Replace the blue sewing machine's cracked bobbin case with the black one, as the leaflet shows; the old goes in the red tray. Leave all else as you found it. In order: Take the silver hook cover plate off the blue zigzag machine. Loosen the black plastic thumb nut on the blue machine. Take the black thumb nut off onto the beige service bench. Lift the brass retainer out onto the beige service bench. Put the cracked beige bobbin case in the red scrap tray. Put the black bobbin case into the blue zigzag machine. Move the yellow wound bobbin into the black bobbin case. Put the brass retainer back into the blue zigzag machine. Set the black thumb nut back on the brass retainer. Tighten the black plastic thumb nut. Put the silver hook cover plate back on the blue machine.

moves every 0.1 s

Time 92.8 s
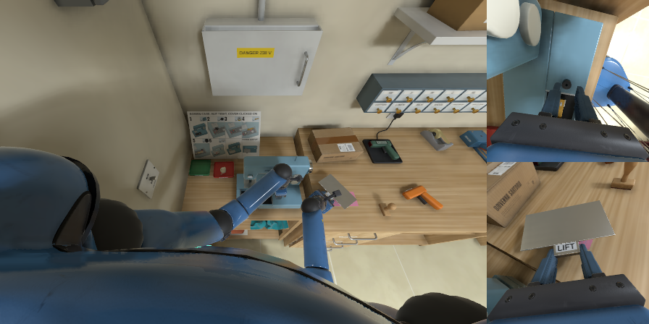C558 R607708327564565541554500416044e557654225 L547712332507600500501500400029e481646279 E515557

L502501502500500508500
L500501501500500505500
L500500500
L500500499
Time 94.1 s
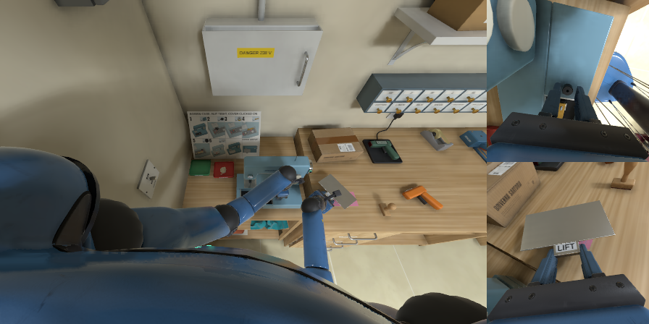C558 R608708327564565541554500416044e557654225 L547718333500600500501500400029e487643283 E515557

L500506500
L500503500500500500471
L500501500
L500501500
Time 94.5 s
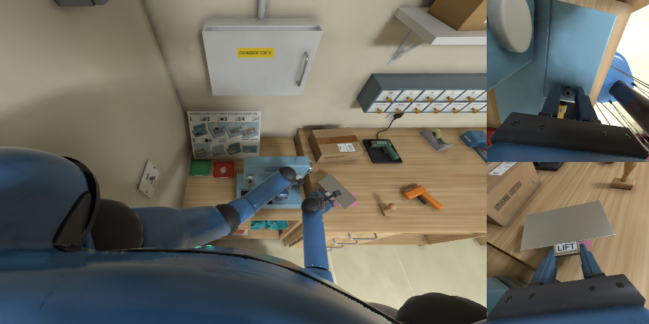C558 R608708327564565541554500416044e557654225 L547719333500600500501500400029e487643283 E515557

hold
hold
hold
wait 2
L499497499
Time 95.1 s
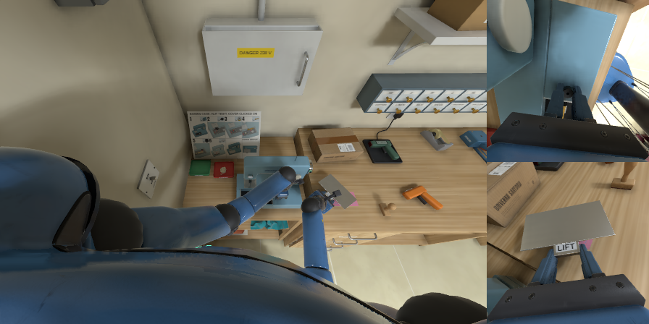C558 R608708327564565541554500416044e557654225 L547719333500600500501500400019e487642283 E515557

L496494500
L490493500500499500500
L483493501500497500500
L475496501500494500500
